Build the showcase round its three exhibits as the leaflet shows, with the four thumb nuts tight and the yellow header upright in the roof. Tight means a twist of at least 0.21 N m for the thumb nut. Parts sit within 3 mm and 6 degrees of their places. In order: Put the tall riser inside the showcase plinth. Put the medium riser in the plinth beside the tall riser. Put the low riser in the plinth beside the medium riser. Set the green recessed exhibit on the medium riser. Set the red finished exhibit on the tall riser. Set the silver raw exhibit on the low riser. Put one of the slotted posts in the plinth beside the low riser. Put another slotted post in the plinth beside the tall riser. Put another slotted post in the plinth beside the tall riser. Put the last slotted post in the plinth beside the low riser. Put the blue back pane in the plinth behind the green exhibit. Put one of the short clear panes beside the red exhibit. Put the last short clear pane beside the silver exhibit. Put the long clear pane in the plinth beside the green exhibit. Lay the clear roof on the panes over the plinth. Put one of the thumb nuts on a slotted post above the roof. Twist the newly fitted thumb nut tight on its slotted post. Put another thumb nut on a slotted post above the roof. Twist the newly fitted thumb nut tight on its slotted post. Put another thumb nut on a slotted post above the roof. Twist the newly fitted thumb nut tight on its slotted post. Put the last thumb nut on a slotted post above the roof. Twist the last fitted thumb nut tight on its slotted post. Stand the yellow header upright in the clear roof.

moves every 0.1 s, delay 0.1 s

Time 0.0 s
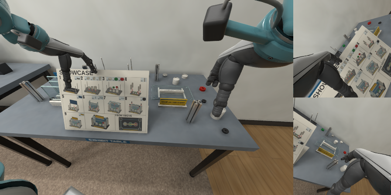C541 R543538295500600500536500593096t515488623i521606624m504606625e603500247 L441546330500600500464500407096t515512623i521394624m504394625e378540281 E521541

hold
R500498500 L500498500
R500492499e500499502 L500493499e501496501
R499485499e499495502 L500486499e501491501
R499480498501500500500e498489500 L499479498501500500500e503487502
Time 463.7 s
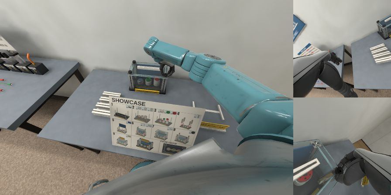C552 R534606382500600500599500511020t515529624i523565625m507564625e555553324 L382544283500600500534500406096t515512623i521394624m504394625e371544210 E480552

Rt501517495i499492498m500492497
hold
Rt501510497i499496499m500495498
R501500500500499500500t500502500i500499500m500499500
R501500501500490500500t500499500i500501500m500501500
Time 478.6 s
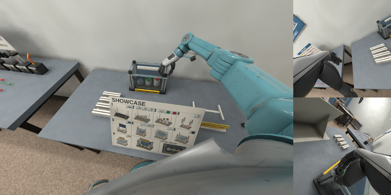C552 R535606382500600500402499482028t515526623i524569625m506569625e574550323 L382544283500600500535500406096t515512623i521394624m504394625e371544210 E480552

R501500500500504499500t500501501i500496500m500496500
R501501500500508499500t500503501i500498500m500501500
R501501501500521500500t500502500m500499500
R502501501500534500500t500506498i500495499m500495498
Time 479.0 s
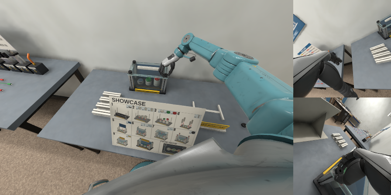C552 R535606383501600500400501498023t515528625i524567626m506567626e582551321 L382544283500600500535500406096t515512623i521394624m504394625e371544210 E480552

R501500499501540500500t501513496i499492498m500491497e547495481
R501500499501542500500t502516495i498489497m499490496
R501500499500542501500
R500500499500541501500t503516496i498489497m499491497
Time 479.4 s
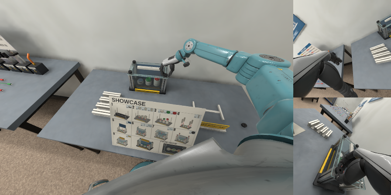C552 R535606382501600500412501547020t514530624i524566626m506564625e595549316 L382544283500600500535500406096t515512623i521394624m504394625e371544210 E480552

R500500499500540501500
R500500499500540501500t503516495
R499500499500543500500i498489497
R499500499501546500500
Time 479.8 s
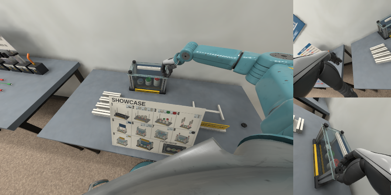C552 R535606382500600499452501588019t515530624i524566626m505563625e600547313 L382544283500600500535500406096t515512623i521394624m504394625e371544210 E480552

R499500500501549500500
R499500500501552500500
R499499501500555500500
R499499501500555500500e454506518
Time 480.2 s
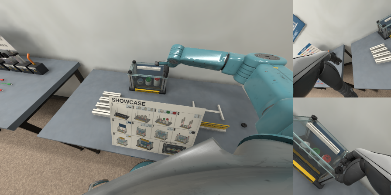C552 R534606382499600500521501598019t515530624i524565625m505563625e593549317 L382544283500600500535500406096t515512623i521394624m504394625e371544211 E480552

R499499501500555499500t503516495m501494497
R499499501500555499500
R499499502500555499500
R499499502500554499500
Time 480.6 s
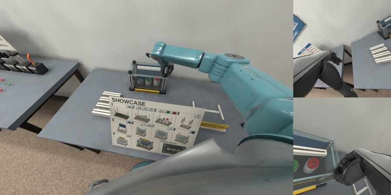C552 R534607382499600499584501554020t513528624i524564625m506563625e573552323 L382544283500600500535500406096t515512623i521394624m504394625e371544210 E480552

R499499501500539499500t505518495i499492498m500494498
R499499500501519499500
hold
hold
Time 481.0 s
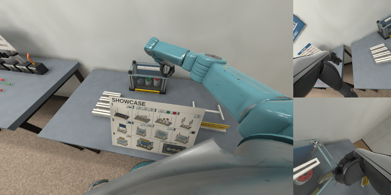C552 R534607382500600500599500511020t513529624i524564626m507564625e556553324 L382544283500600500535500406096t515512623i521394624m504394625e371544210 E480552

Rt506516495i498491497
Rt504510497i499494498m500495498
R500500501500499500500t501502500i500499500m500499500e501496501
R500500502500492500500t499499500i500501500m500501500
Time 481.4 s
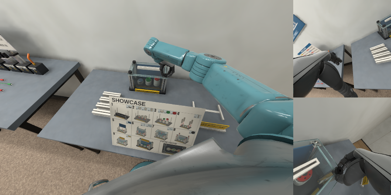C552 R534607382500600500599500512020t514529624i524564625m507564625e556553324 L382544283500600500534500406096t515512623i521394624m504394625e371544210 E480552

R500499502500475500500t500499500i500502500m500502500
R500500501500460500500t500499500i500502500m500502500
R501500500500453500500t500498500i500503500m500502500
R501500499500451500500t501494500i500507500m500507500e550494492
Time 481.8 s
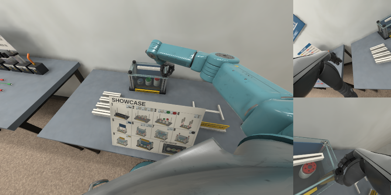C552 R534606383500600500587500550025t513526624i524567626m506566625e566553324 L382544283500600500534500406096t515512623i521394624m504394625e371544210 E480552

R501500499499451500500t501493500i500506500m500506500
R500500499499452500500t502495500
R500500500500452501500t501499500i500501500
R501500500500451501500t501501500e538493484
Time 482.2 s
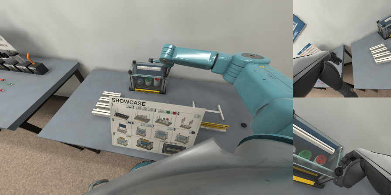C552 R534606382501600500534500594037t514520624i524573626m506572626e585550320 L382544283500600500534500406096t515512623i521394624m504394625e371544210 E480552

R501500500500451501500
R501500500500452501500
R501500501500455501500e515493492
R501499501500460501500
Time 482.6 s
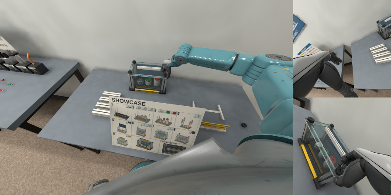C552 R534607382500600500466500594036t515521624i524573626m506572626e598548314 L382544283500600500534500406096t515512623i521394624m504394625e371544210 E480552

R500498502500473501500
hold
R500500501500498500500
hold
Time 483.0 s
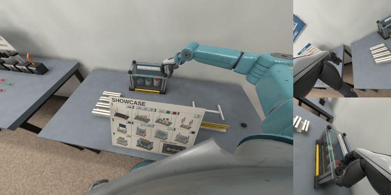C552 R535606382500600500438500579036t515521624i524573626m506572626e600547313 L382544283500600500535500406096t515512623i521394624m504394625e371544210 E480552

R500500500
Rt500504500i500494500m500495500
R500501499t500510500
Ri500493500m500494500
R500500499t500504500i499494500m500494500
R500500500500501500500i499498500m500499500
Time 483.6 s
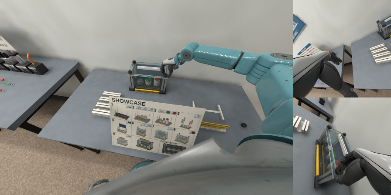C552 R535606382500600500439500579024t515528624i524567626m506567626e600547313 L382544283500600500535500406096t515512623i521394624m504394625e371544210 E480552

Rt501507498i499495498m500497498
R500500499500502500500t502514496i499493497m500494497
R500500500500504500500t502518495i499491497m499492497
R500500499500512500500t502516495
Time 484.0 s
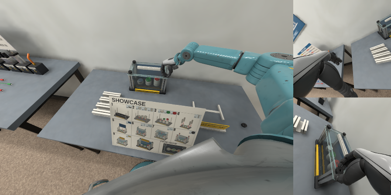C552 R534607382500600500440500580021t515530624i524565625m507566625e600547313 L382544283500600500535500406096t515512623i521394624m504394625e371544210 E480552

R500500499500527500500t502517495i499490498m500492497
R499500500500540500500t502516495m500492497
R499500500500548500500i498490497
R499500500500554500500
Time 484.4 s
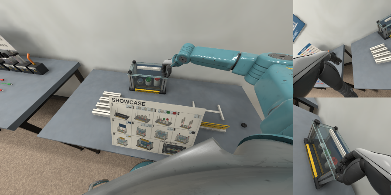C552 R534607382500600500471500596019t515531624i525565626m506565625e599547314 L382544283500600500535500406096t515512623i521394624m504394625e371544210 E480552

R499500501500557500500e462505518
R500500501500557499500
R500499501500557499500
R500499500500557499500
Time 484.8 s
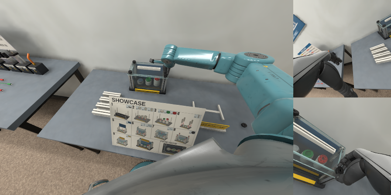C552 R534607382499600500547501588019t514530624i524564625m506565625e584550320 L382544283500600500535500406096t515512623i521394624m504394625e371544211 E480552

R500499500500555499500e443503510
R500499501500553499500
R500499500500539499500
R500499499500519500500t506517495
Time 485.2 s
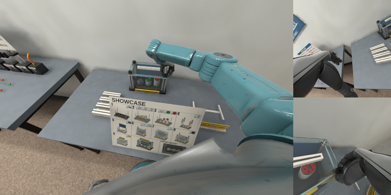C552 R534607382500600500596500528019t512530624i524564625m506565625e561552324 L382544283500600500535500406096t515512623i521394624m504394625e371544210 E480552

hold
hold
hold
Rt504512496i499494498m500495498
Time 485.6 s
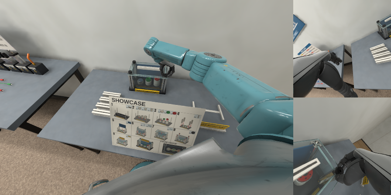C552 R534607382500600500599500511019t513530624i524564625m506565625e555552324 L382544283500600500535500406096t515512623i521394624m504394625e371544210 E480552

Rt501504499i500498499m500498499
Rt500499500i500501500m500501500
R500499500500496500500t500499500i500501500m500501500
R500499500500478500500t500498500i499502500m500502500
R500500500500459500500t500498500i500502500m500502500
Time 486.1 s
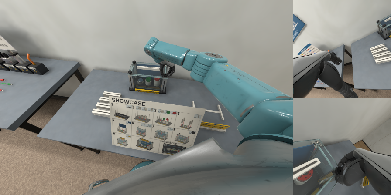C552 R534606382500600500599500517023t512528624i525566625m506566625e556552324 L382544283500600500535500406096t515512623i521394624m504394625e371544210 E480552

R501500499500450500500t501494500i500506500m500506500e554495495
R501501499500448500500t502493500i500505500m500506500
R500501499500448500500t502495500m500504500
R500500499500448500500t502498500i499502500m500501500
